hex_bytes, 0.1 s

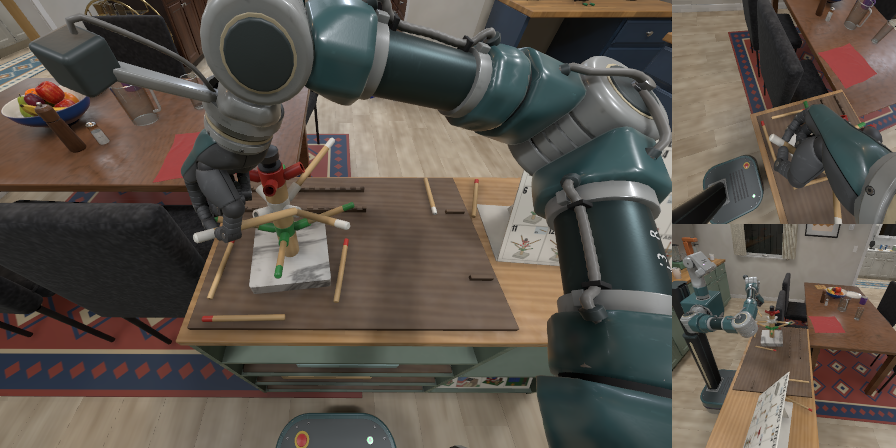R -142 254 189, -2 90 -44, -71 30 63, 1, tips 18 35 106, 19 56 108, 7 45 63, -10 42 56, -22 41 51. Base. Head 0 50. Camera 535, 0 77 64, 100 0 0

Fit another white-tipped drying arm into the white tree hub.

8958DB84186A83275FFFF800800800800800800800800800800800800800800800800800800800800
